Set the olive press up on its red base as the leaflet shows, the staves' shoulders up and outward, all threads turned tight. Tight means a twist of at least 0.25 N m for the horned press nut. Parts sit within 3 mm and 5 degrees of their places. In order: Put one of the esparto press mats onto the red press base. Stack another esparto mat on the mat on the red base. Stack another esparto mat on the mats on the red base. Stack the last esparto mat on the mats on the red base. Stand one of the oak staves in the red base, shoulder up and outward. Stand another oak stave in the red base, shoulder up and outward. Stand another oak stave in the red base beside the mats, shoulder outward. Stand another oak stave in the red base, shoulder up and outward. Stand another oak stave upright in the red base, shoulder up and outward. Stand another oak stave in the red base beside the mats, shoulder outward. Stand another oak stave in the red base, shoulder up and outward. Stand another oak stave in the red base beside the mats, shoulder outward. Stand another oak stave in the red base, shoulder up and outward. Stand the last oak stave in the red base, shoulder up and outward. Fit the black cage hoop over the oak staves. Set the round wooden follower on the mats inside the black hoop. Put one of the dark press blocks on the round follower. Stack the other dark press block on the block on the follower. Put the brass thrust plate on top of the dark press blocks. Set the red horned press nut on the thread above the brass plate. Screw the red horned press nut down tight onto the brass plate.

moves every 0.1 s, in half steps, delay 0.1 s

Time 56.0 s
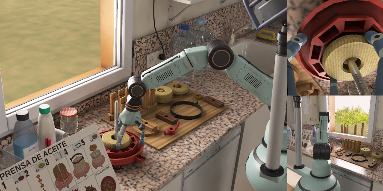C526 R491742629485599499401485495125t500433649i563532648m435533648e580643634

hold
Ri490498502
Rt500496500i494501502m506500502
Rt500489498i503505500m499505500
Rt500486497i508509498m494508498
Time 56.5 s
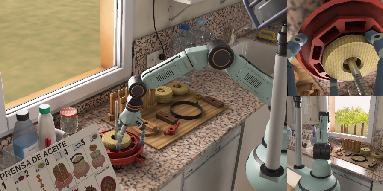C526 R492742629485599499401485494125t500433650i564533648m434534648e580643634

R502500501t500484496i508508497m494508497
Rt500482495i507506498m494505498
Rt500480493i503502499m497502499
Rt500478492m499500500
Rt500477491
Rt500477491i499500500
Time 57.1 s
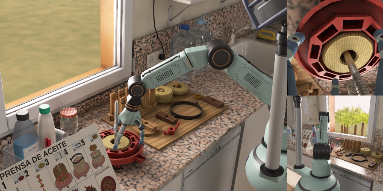C526 R490741629483599499402483495142t500428649i572542646m427542646e580643634

Rt500477491
Rt500477490
Rt500477490
Rt500476490
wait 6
Rt500476491
hold
hold
hold
hold
Rt500475490
hold
Rt500474489
Rt500473488
R513502499t500470485i503501498m498501498
R517482500t500469484
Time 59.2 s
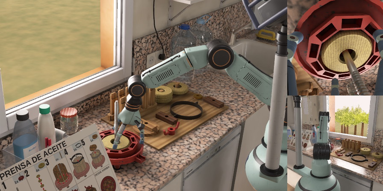C526 R490741629483598499402483495142t500426649i572542646m428542646e580643634

R524460505
R524446525t500502501
R525452550t500514509
R533458573501500498500t500515509
R541464586502502497500t500509505
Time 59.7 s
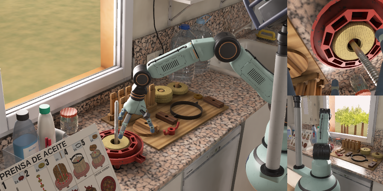C526 R496730637484599500401484494142t500407641i574543644m426543644e586636637

R547472593
R547478593503502500500
R548480594504502498500t500501500
R548482594502502497500
R548484594502504497500
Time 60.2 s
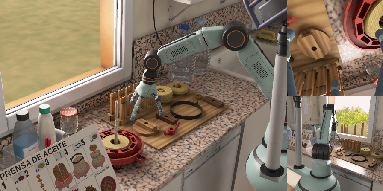C526 R509723662485599502401485496142t500414644i574543644m426543644e596628647

R548486594502504497500
R551490593502504497500
R550490595502504497500
R550492595502504497500
R551494593501504496500
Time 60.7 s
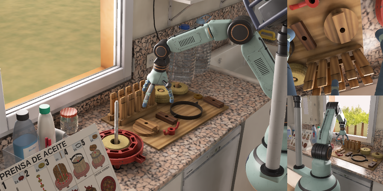C526 R522720687487599503401487499142t500414644i574543644m426543644e604624655

R551494596502504494500
R550496595502504494500
R550500595501504496500
R550502595501504496500
R550502595501504496500
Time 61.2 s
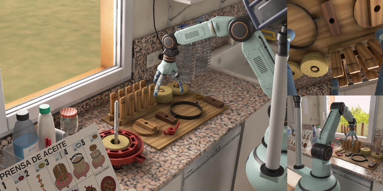C526 R536719713491600504400491502142t500414644i574543644m426543644e608625665

R550504595501504496500
R548506594501504496500
R550510595499504494500
R550512595498504496500
R547514596500504497500
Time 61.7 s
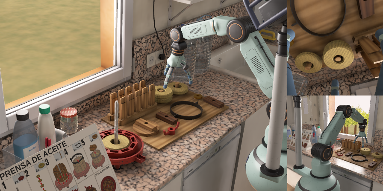C526 R549721739496600503400496506142t500414644i574543644m426543644e610630677

R545518594500502497500
R547522593498502496500
R545528594
R542532592500502497500
R540540588500502497500
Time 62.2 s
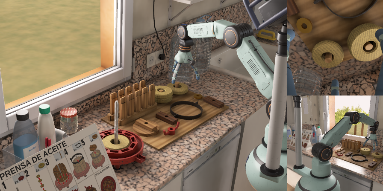C526 R561726762498600501400498508142t500414644i574543644m426543644e611643693

R538548581500502497500
R528554560
R518550537
R506530516
hold
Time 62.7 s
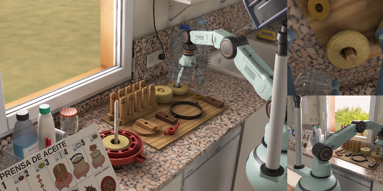C526 R569739781500600500400500509142t500414644i574543644m426543644e612661706

R500500500
hold
R500504500
R502518501
R502534504
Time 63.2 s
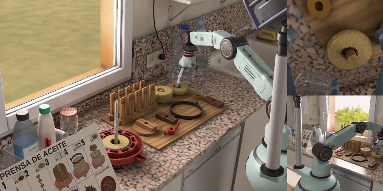C526 R569740781500600500400500509142t500414644i574543644m426543644e612662707

R501542506
R499542504
R502534501
R500526500
R500514500
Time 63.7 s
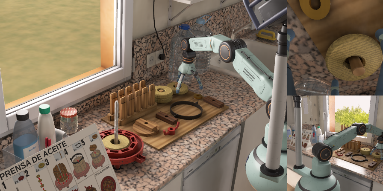C526 R570750782500600500400500509142t500414644i574543644m426543644e611666708

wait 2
Rt500506502i497499502m502499502
hold
Rt500505502i497498502m503498502
Ri496498501m505497501
Ri496498501m505497501
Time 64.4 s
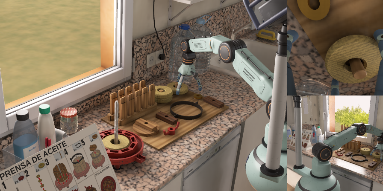C526 R570751782500600500400500509142t500420646i572541646m428541646e611667709

Rt500501500i495497500m505497500
Rt500497499i496497500m505497500
Rt500498500i500499500m501500500
Rt500504501i495498502m505498502
Rt500510503i490495504m510495504
Rt500512503i486493504m514493504
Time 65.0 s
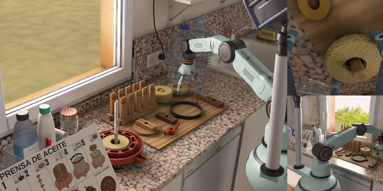C526 R570751782500600500400500509140t500421647i568538647m433538646e611667709

hold
hold
R502502501498500499500
hold
hold
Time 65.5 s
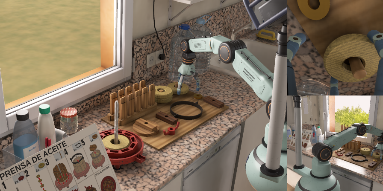C526 R569751782500600500400500509129t500431650i566535648m435534648e611667709

R501502498
hold
hold
hold
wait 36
R500484500
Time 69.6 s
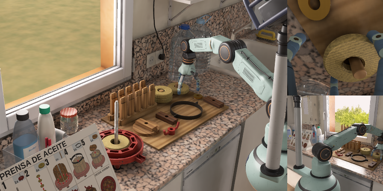C526 R570751782500600500400500509127t500431650i565534648m435534648e611667709

R500464500
R500452500
R500450500
R500448500
R498448496
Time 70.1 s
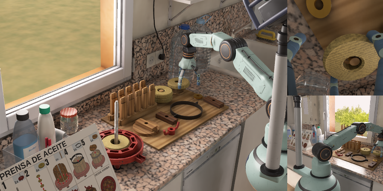C526 R569741782501600500400501509127t500431650i565534648m436534648e611665708

R490444476
R477440454500500503500
R464442430500498503500
R458452415
R455458408499498502500
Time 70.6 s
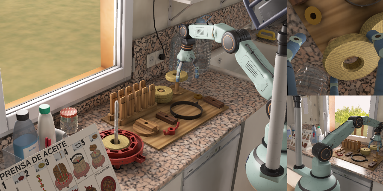C526 R564727770499600500400499508127t500431650i565534648m436533648e611652700

R455462408499498504500
R455464408499498504500
R453464407498498503500
R452466409498496503500
R452468409499496504500
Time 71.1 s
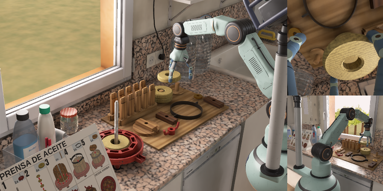C526 R551717745497600500400497507127t500431650i565534648m436533648e610635684

R453468407499498504500
R455468408499498504500
R453468407498496506500
R452468406498496506500
R451470408499496504500
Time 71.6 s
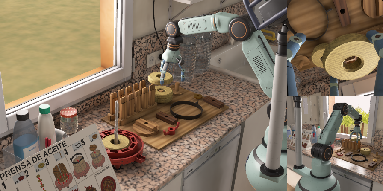C526 R539709720493600500400493504127t500431650i565533648m436533648e610626670

R452470409499496504500
R451470408499496504500
R451470408499496504500
R452470406498496506500
R452470409
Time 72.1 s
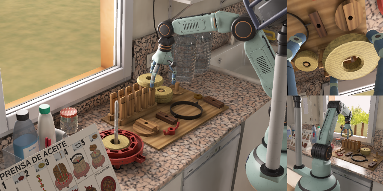C526 R527702697490599500401490500127t500431650i565533648m436533648e609622659

R452470406499496504500
R451474408499496504500
R451474408499498504500
R451474408499498504500
R452474406499496504500
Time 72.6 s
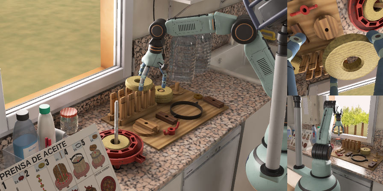C526 R512693670486599500401486498127t500431650i565533648m436533648e605622650

R452476409499496504500
R451476408
R449478404499498504500
R449484407
R451490408
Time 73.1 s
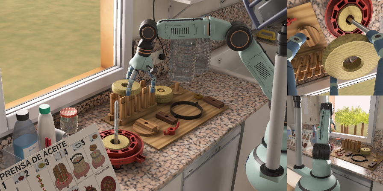C526 R499687644483599500402483495127t500431650i565533648m436533648e597626641

R459504426499498502500
R472516450
R486512475
hold
hold
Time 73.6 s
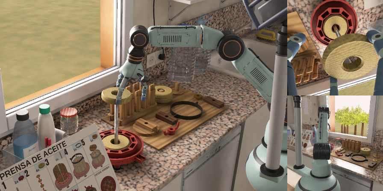C526 R491689630483599499402483494127t500431650i565533648m436533648e588634634

R502498501
hold
hold
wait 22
R499518502
R500538503
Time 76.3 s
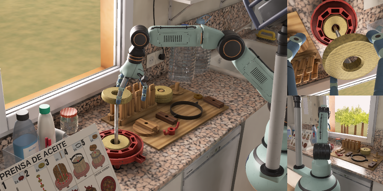C526 R491689630483598499402483494127t500431650i565533648m436533648e588633634

R500560503
R499574502
R500586500
R500592500
R500590500
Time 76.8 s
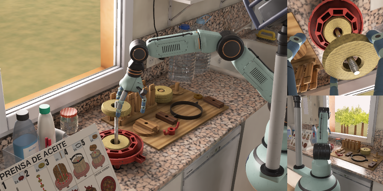C526 R491706630483599499402483494127t500431650i565533648m436533648e588634635

R500590500
R500592500
R500588500
R500570500
R500548500
